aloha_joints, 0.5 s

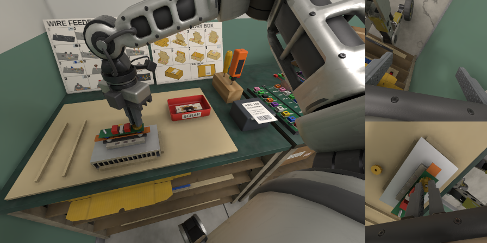R joints 120 22 -116 101 -65 73 124, 420 -67 134, 0 0 -100, -83 -56 0, 9. L joints 132 -2 47 142 33 79 29, 20 375 246, 0 0 -100, 0 100 0, 110. Torso joints 282. Base. Head -30 45. Camera 110 -41 408, 61 -36 -70, -51 -86 0
[2.295, -0.035, 0.816, 2.475, 0.571, 1.376, 0.508, 1.00, 2.088, 0.390, -2.022, 1.754, -1.127, 1.275, 2.170, 0.09, 0.282, 0.000, 0.000, 0.000, -0.531, 0.781]

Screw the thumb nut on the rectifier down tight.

[2.295, -0.034, 0.818, 2.477, 0.572, 1.374, 0.507, 1.00, 1.976, 0.427, -1.886, 1.750, -1.226, 1.378, 1.007, 0.09, 0.283, 0.000, 0.000, 0.000, -0.531, 0.781]
